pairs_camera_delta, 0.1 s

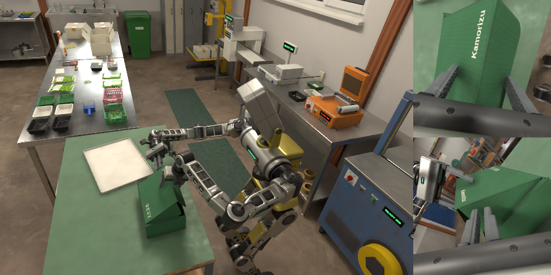R -235 149 1282, 24 74 -62, -83 49 27, 9. L -166 217 1180, -39 62 68, 90 8 44, 82. Base. Camera 1880, 5 -81 -58

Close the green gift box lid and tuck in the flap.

R: position x=-34 y=-7 z=-20 rotation rx=+11.7 ry=+6.3 rz=+1.3 grip=+1 | L: position x=-1 y=+1 z=+0 rotation rx=-0.2 ry=-0.1 rz=+0.1 grip=-1
